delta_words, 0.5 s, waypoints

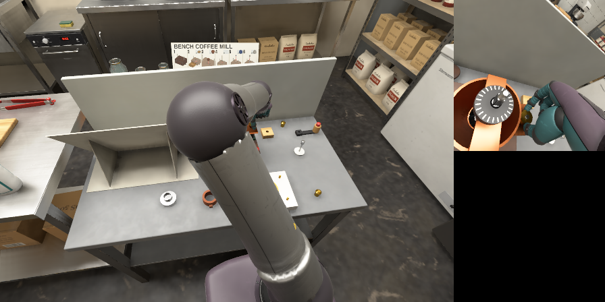R 99 557 603, 0 100 0, 28 0 96, 9, tips 7 30 123, 19 63 125, 7 45 63, -10 42 56, -22 41 51. Base. Head -9 50. Camera 1483, 0 77 64, 100 0 0

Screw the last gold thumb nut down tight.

R right 1 up 2 near 1 cw 18 close 9t512530488i502472487m500500500r499501500l500501499 B500500499
